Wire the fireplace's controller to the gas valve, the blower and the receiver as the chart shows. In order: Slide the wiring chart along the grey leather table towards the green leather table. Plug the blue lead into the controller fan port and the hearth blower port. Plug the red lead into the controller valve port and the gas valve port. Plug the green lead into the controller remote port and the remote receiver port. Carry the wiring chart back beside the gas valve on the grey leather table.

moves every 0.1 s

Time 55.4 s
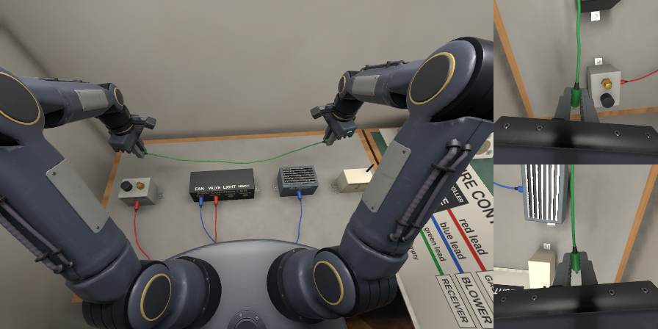C558 R572648362500600500471500596013e566542302 L415648349500600500484500401013e426541291 E496558

R528495456500486500500 L535495459500514500500
R528496455500486500500 L535496459499514499500
R528496455499485500500 L535496459499515499500
R528496455499485500500 L536497458500515500500
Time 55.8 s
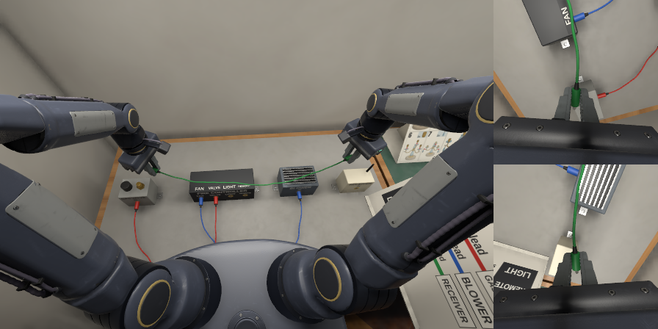C558 R584646343500600500450500587013e573537286 L430647331500600500463500407013e427534276 E496558

R528498458500484500500 L537499462500516500500
R526501464500483500500 L538501468500517500500
R523505474500482500500 L537505477499518500500
R519509484500481500500 L536508485499519499500
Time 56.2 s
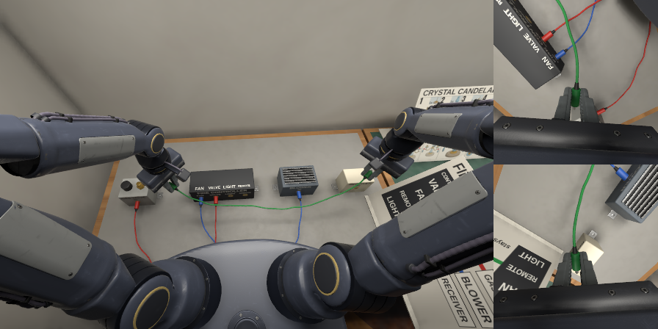C558 R595648329499600501429499571013e578535276 L446648320499600500439499421013e428532269 E496558

R515511492499481499500 L534511493500519499500
R513512496500482499500 L532512497500518500500
R513512498500482500500 L532513499500518500500
R512512498500481500500 L532513499500518499500
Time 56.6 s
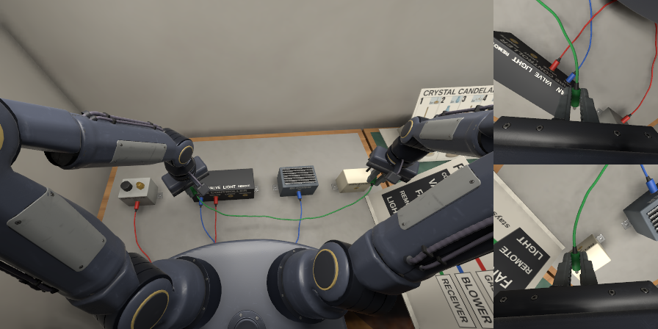C558 R601654328500600500412500548013e580536279 L461654318499600500419499441013e434533277 E496558

R509513497500481500500 L532513499500518499500
R504515497500482500500 L531514499500518499500
R496518497500481500500 L530518500500519500500
R488520497501481500500 L528521500500519500500
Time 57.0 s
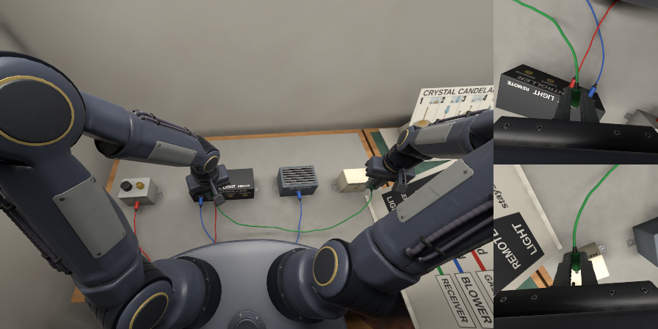C558 R601661327500600500402500521013e582539284 L475661318499600499406499466013e444536287 E496558

R480521497501482500500 L527522500500518499500
R476522497500483499500 L525522501501518499500
R477519498500485499500 L521520501501515500500
R483514498500489500500 L515514500500511500500
